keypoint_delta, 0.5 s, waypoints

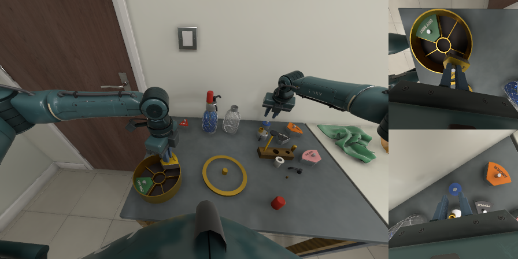R 372 394 541, 14 93 33, 92 0 -39, 25. L -92 379 280, 0 100 0, 30 0 95, 10. Base. Camera 1205, 0 67 74, 100 0 0

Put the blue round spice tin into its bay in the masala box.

R511514511511498504507498496 L500499500497500490504500510 B499500500
